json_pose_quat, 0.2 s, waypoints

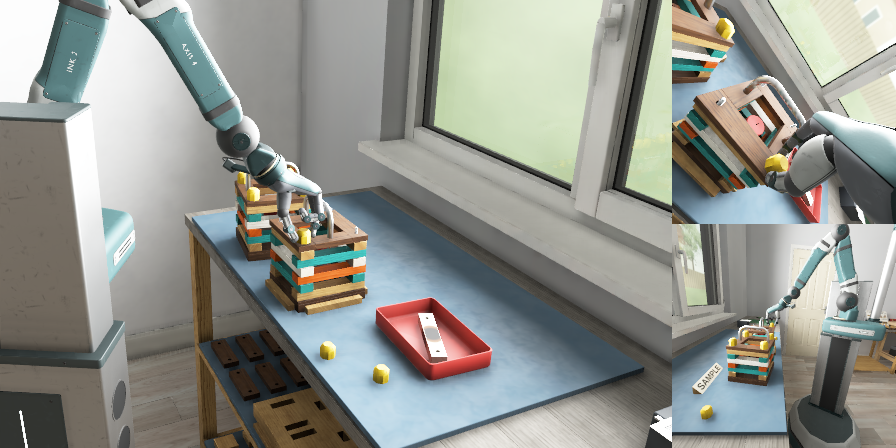R 214 -406 175, -13 -14 -98, 55 -84 5, 14, tips 15 25 124, 16 64 125, 6 43 74. Base. Camera -1036 -507 714, 92 3 -38, 4 -100 3
{"arm": {"position": [0.214, -0.406, 0.175], "rotation": [0.051, 0.955, 0.281, -0.082], "gripper": 0.014, "thumb": [0.015, 0.025, 0.124], "index": [0.016, 0.064, 0.125], "middle": [0.006, 0.043, 0.074]}, "base": [0.000, 0.000, 0.000]}

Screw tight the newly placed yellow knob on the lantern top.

{"arm": {"position": [0.212, -0.407, 0.176], "rotation": [0.017, 0.995, 0.080, 0.065], "gripper": 0.000, "thumb": [0.017, 0.045, 0.118], "index": [0.019, 0.045, 0.118], "middle": [0.006, 0.043, 0.072]}}
